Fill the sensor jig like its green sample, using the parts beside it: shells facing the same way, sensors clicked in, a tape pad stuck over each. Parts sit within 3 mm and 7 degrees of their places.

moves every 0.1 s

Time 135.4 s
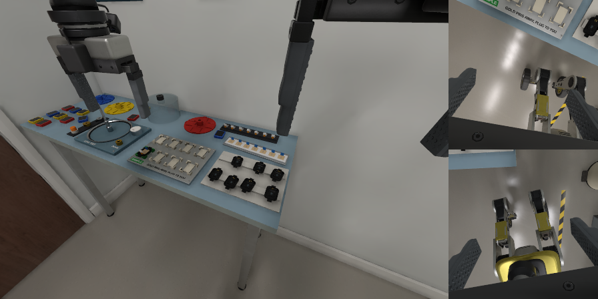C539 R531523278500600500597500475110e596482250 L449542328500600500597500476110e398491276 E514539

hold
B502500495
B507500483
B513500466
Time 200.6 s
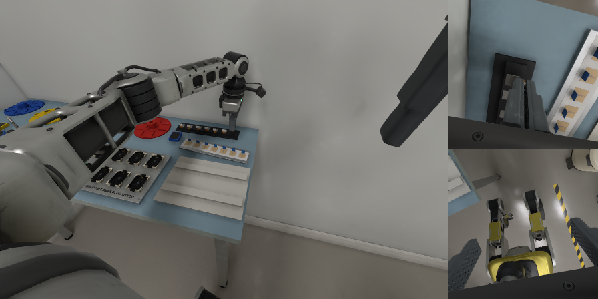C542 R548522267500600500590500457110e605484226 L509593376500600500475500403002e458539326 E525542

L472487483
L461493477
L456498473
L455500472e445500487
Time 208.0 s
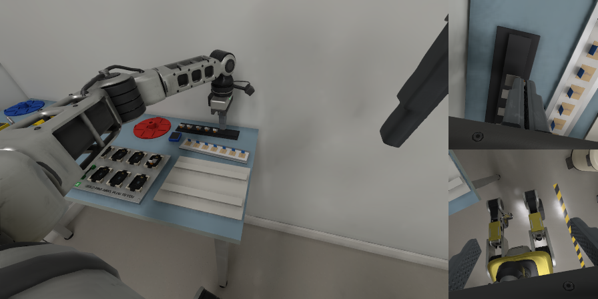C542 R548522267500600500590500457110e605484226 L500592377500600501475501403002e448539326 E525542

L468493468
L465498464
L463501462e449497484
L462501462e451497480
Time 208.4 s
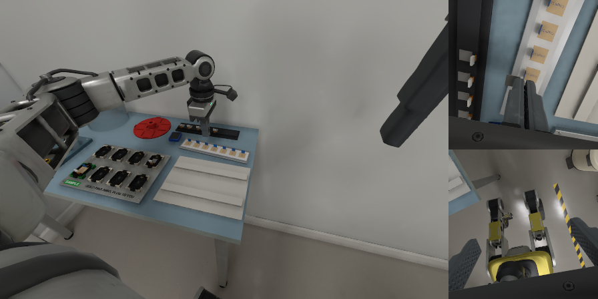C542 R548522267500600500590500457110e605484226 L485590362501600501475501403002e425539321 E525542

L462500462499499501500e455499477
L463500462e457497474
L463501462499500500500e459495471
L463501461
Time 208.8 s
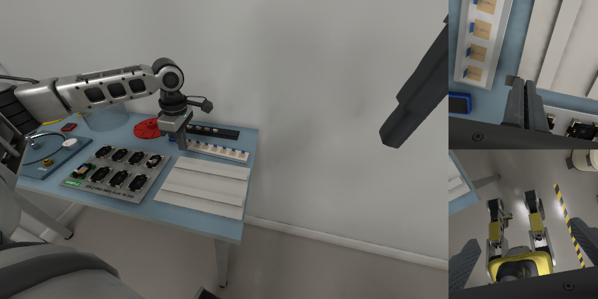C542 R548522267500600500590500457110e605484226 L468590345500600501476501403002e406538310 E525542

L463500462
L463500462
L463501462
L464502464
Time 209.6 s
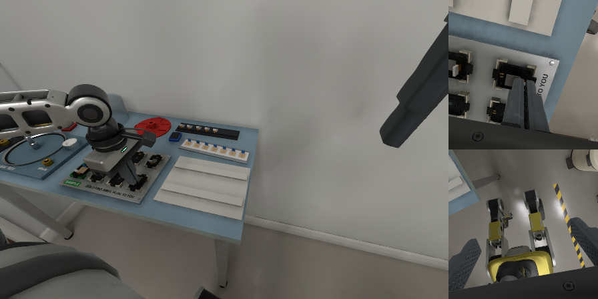C542 R548522267500600500590500457110e605484226 L442594318500600500476500403002e383529278 E525542

L500500500
hold
L500500500
L500504500
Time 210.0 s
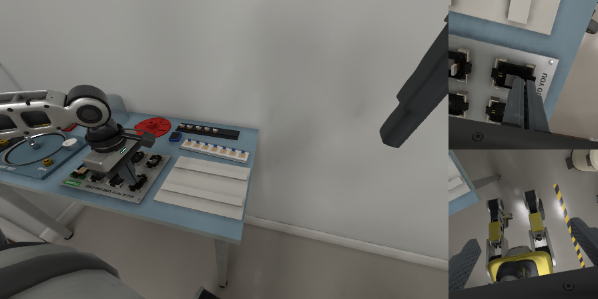C542 R548522267500600500590500457110e605484226 L442594318500600500476500403002e383529278 E525542

L500507499
L500507499
L500507500
L500507501
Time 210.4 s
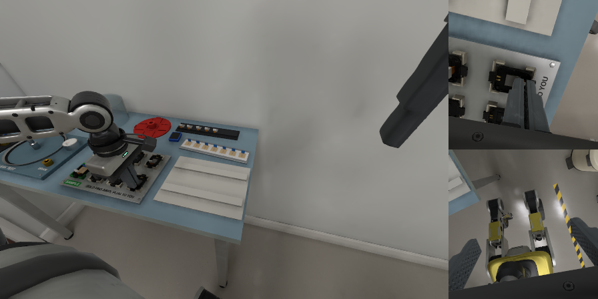C542 R548522267500600500590500457110e605484226 L442596318500600500476500403002e383529278 E525542

L500508500
L500509500
L500508500
L500502500
L500497500
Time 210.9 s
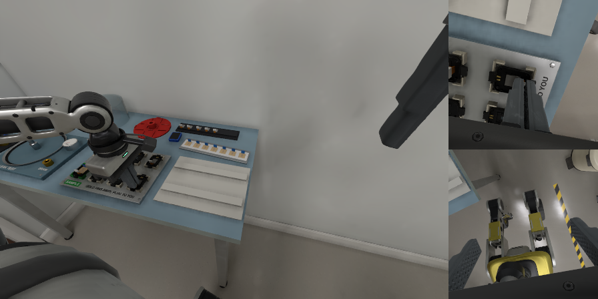C542 R548522267500600500590500457110e605484226 L442596318500600500476500403002e383529278 E525542

L500496500
hold
hold
hold
L500502500500499500500
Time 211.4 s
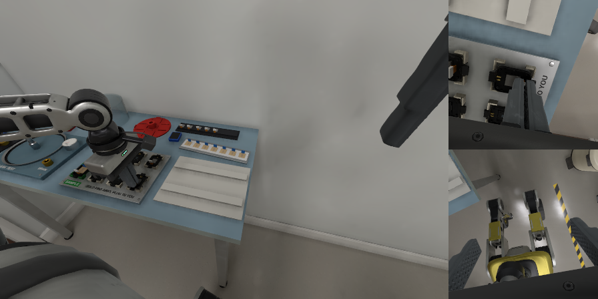C542 R548522267500600500590500457110e605484226 L442595318500600500476500403002e383529278 E525542

L500504500500499500513
hold
L500501500
hold
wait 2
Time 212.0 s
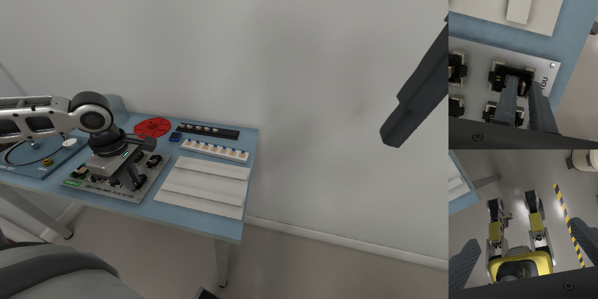C542 R548522267500600500590500457110e605484226 L442596318500600500476500403015e383529278 E525542

L500491500
L502483502
L510485513
L520490525
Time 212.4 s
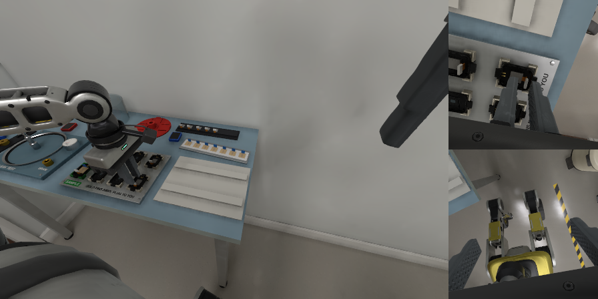C542 R548522267500600500590500457110e605484226 L443591321500600500476500403015e384530281 E525542

L527495533
L530499536
L532500538e528510542
L532500539
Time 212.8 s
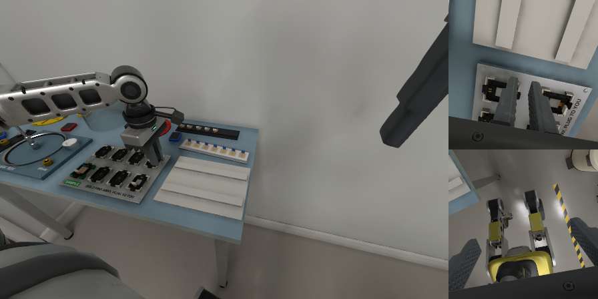C542 R548522267500600500590500457110e605484226 L456590336500600500477500403015e395535299 E525542

L532499539
L531500538
L531500539
L531500538
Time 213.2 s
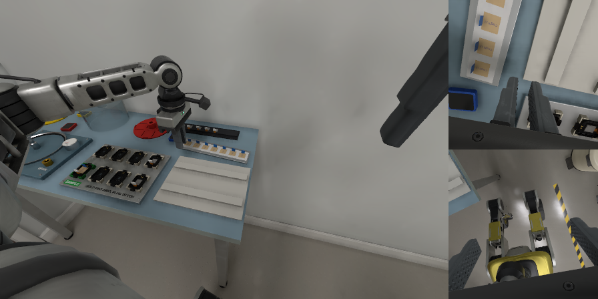C542 R548522267500600500590500457110e605484226 L471590353500600499477499403015e411538313 E525542

L532500538
L532501539
L531501539e545497518
L530501538501499500500
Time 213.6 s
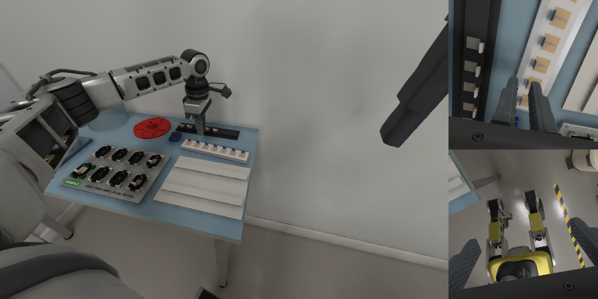C542 R548522267500600500590500457110e605484226 L485590370500600499477499403015e430539323 E525542

L526505532
L519511524
L510509514
hold
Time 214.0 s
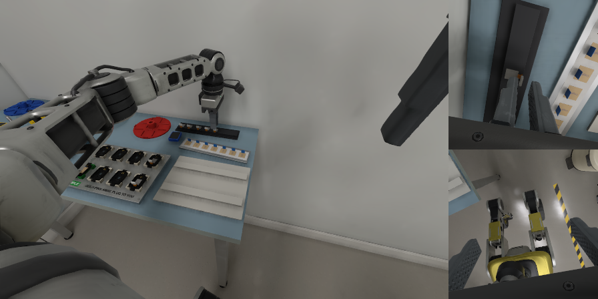C542 R548522267500600500590500457110e605484226 L494592380500600499477499403015e446539326 E525542

hold
hold
hold
hold
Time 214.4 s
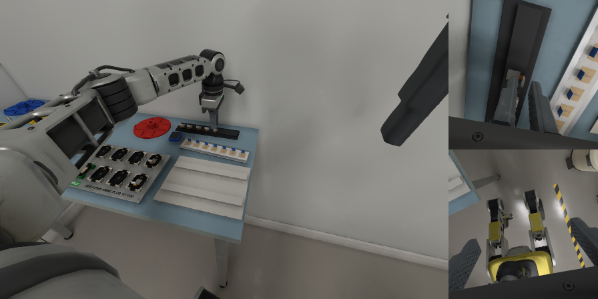C542 R548522267500600500590500457110e605484226 L494593380500600500477500403015e446539326 E525542

L499508501500501500500
L499515501500502500500
L500512500
L500504500
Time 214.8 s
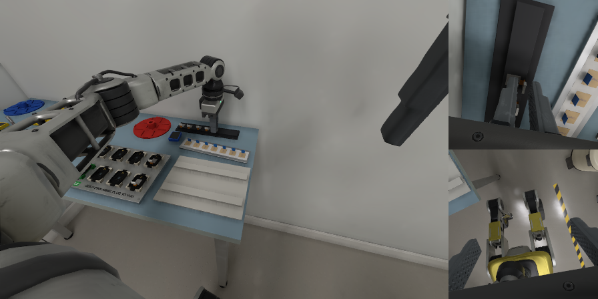C542 R548522267500600500590500457110e605484226 L493597381500600500476500403015e446541326 E525542

hold
L500500500500500500485
hold
hold
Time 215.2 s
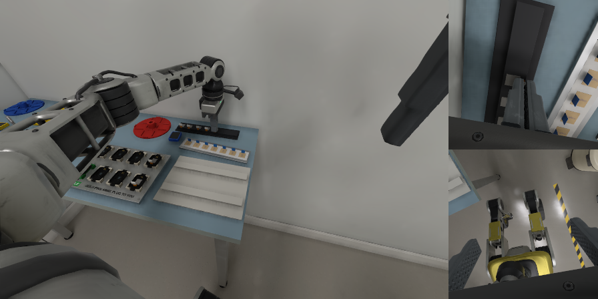C542 R548522267500600500590500457110e605484226 L493597381500600500476500403002e446541326 E525542

hold
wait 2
L500491500
L498483498
L486482491
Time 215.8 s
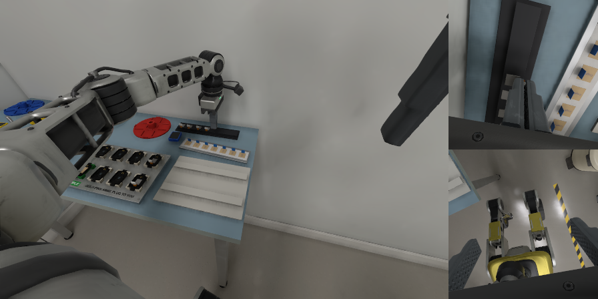C542 R548522267500600500590500457110e605484226 L492592380500600500476500403002e445540326 E525542

L472486483
L462493477
L458498474e449497484
L457500473
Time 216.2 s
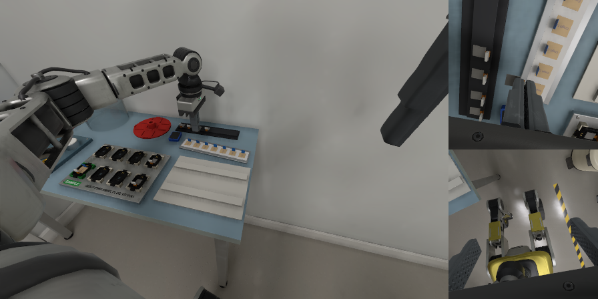C542 R548522267500600500590500457110e605484226 L476590370500600501476501403002e426539321 E525542

L457500472
L456501472
L456500473
L456500473
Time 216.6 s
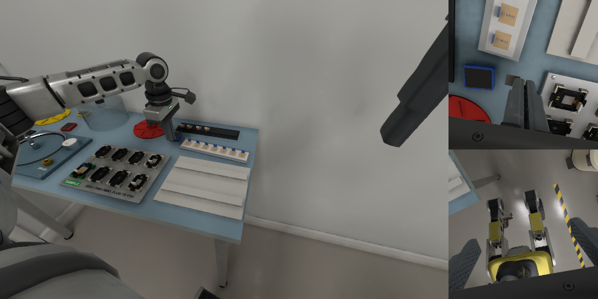C542 R548522267500600500590500457110e605484226 L456590358500600501476501403002e406538310 E525542

L457501473
L457501473
L458502473
L464507477
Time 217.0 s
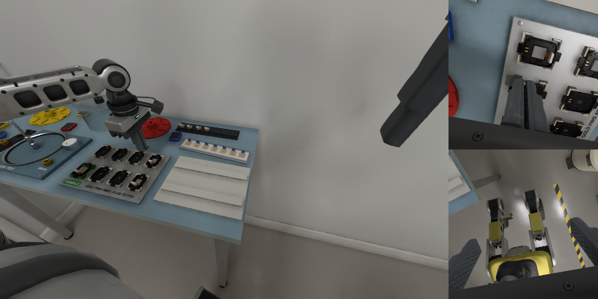C542 R548522267500600500590500457110e605484226 L439590347500600501476501403002e391534294 E525542

L472511483
L485508491
L496503497
hold
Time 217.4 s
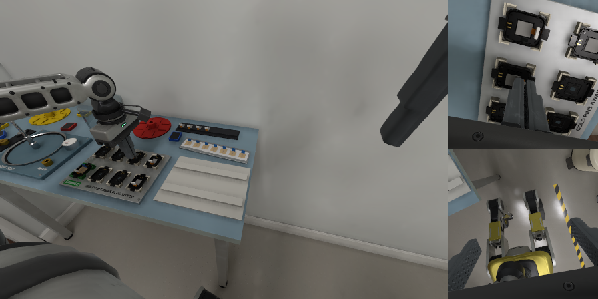C542 R548522267500600500590500457110e605484226 L432593342500600500476500403002e386532287 E525542

hold
L499504500
L499508500
L499508500
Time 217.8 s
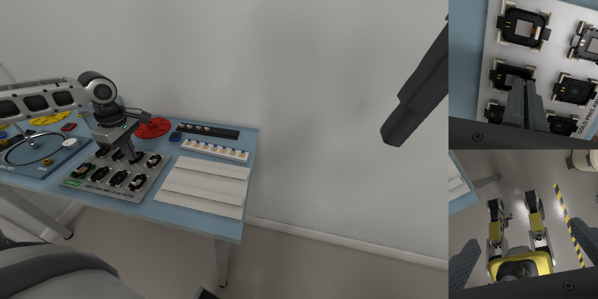C542 R548522267500600500590500457110e605484226 L431596342500600500476500403002e386532287 E525542

L500506501
L500507501
L500509500
L500509500
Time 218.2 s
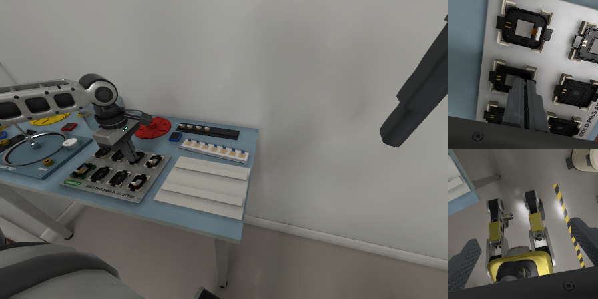C542 R548522267500600500590500457110e605484227 L431596343500600501476501403002e386532287 E525542

L500508500
L500503500
L500498500
L500496500
hold
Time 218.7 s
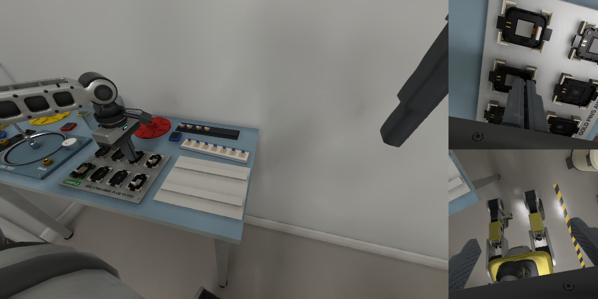C542 R548522267500600500590500457110e605484226 L432595342500600500476500403002e386532287 E525542

hold
hold
L500502500
L500504500500500500513
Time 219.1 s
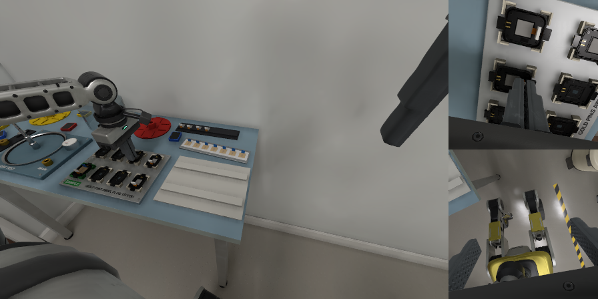C542 R548522267500600500590500457110e605484226 L432596342500600500476500403002e386532287 E525542

hold
hold
hold
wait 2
L500492500
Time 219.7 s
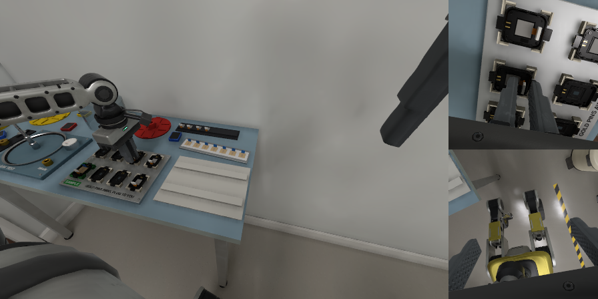C542 R548522267500600500590500457110e605484226 L432596342500600500476500403015e387532287 E525542

L502484502
L512484509
L524489518
L533495525
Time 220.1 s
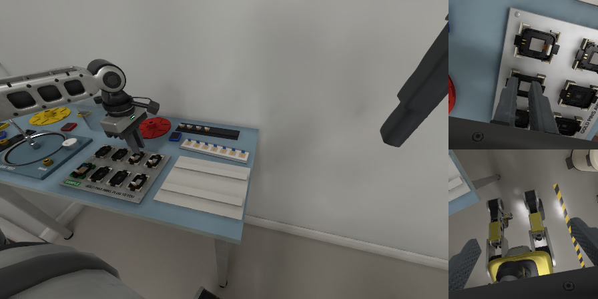C542 R548522267500600500590500457110e605484226 L439590348500600500476500403015e390534292 E525542

L537499528e527508537
L538500529e530506535
L538500529500499500500e533506533
L538501529e535504531
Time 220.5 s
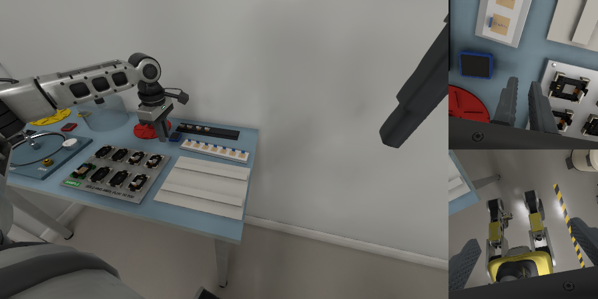C542 R548522267500600500590500457110e605484226 L454590359500600500476500403015e403537308 E525542

Re499499497 L538500529e537504528
L538499529e539503525
L538500528
L538500529
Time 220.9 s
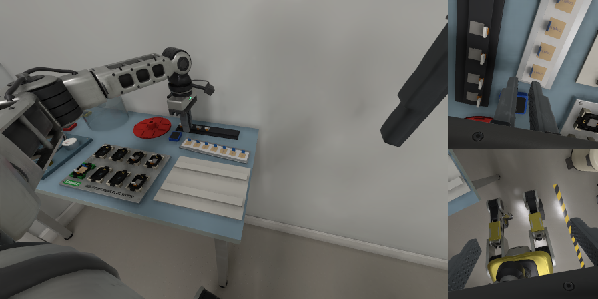C542 R548522267500600500590500457110e605483226 L473590373500600499477499403015e421538320 E525542

L537501528
L531506524
L524510519
L513508510
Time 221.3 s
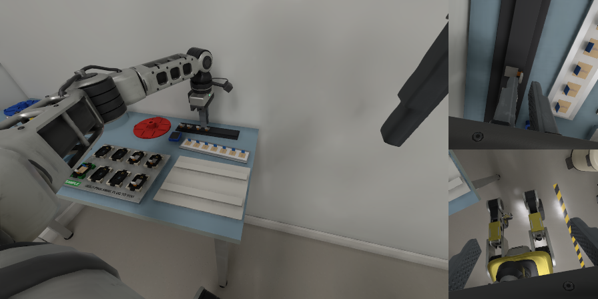C542 R548522267500600500590500457110e605483225 L485592383500600499476499403015e441539325 E525542

L503503503
hold
hold
L500508500
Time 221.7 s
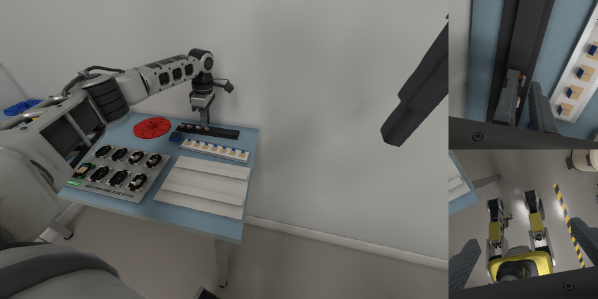C542 R548522267500600500590500457110e605483226 L485593383500600500476500403015e442539326 E525542

L500515500501501500500
L499512500
L499505500
hold
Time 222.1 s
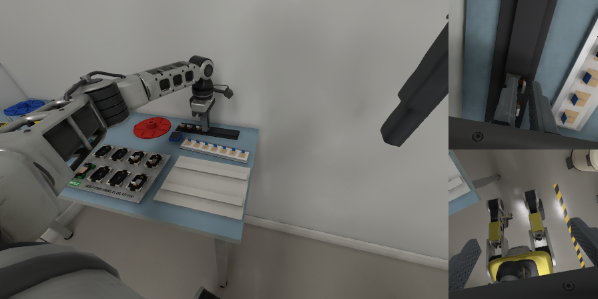C542 R548522267500600500590500457110e605483226 L485597383500600500476500403015e441541325 E525542

hold
L501500500500500500485
hold
hold
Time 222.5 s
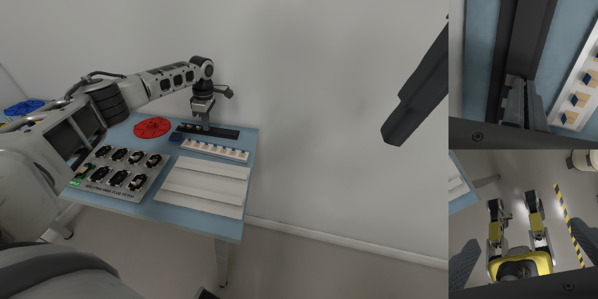C542 R548522267500600500590500457110e605483226 L485597383500600501476500403002e442541325 E525542

hold
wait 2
L500491500
L498482498
L488482488
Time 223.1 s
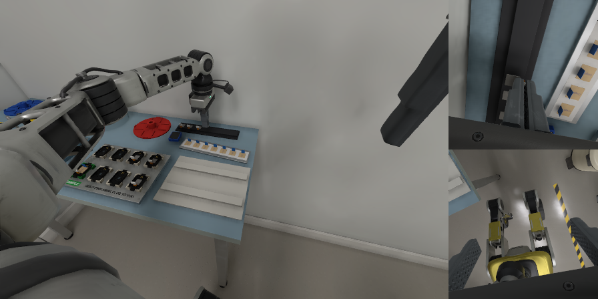C542 R548522267500600500590500457110e605483226 L485592382500600501475501403002e441540325 E525542

L477487476
L469493468499500499500e452496486
L466498464
L464500462
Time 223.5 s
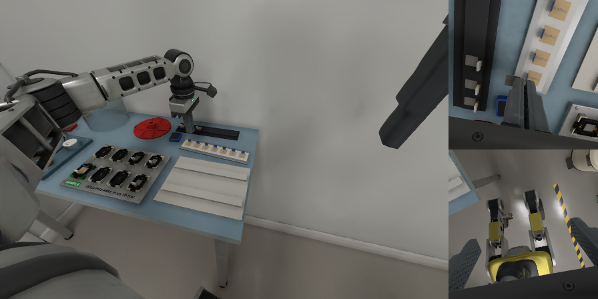C542 R548523267500600500590500457110e605483226 L471590368501600501475501403002e421539319 E525542

L463501462
L464501462
L464500462
L464500462
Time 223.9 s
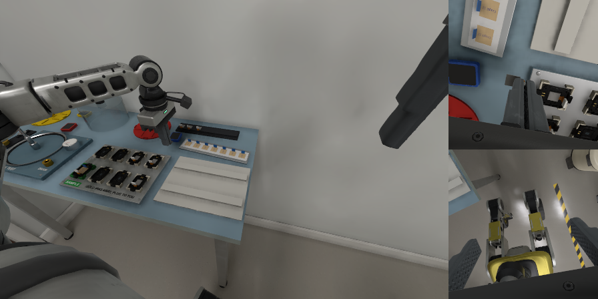C542 R548523267500600500590500457110e605483226 L457590353501600501475501403002e402538306 E525542

L464501462
L464501462
L464500462
L464500462
